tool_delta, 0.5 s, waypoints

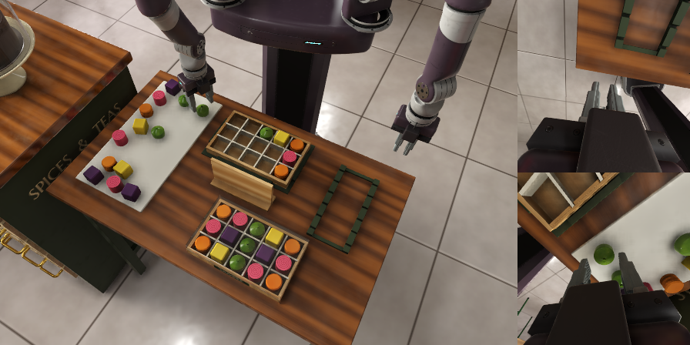R -173 877 790, 0 100 1, -80 1 -60, 50. L 381 826 588, 0 100 -1, -88 0 48, 16. Base. Camera 939, 0 85 52, 100 0 0

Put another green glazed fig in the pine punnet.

R501500521500500500500 L500500500 B500500500
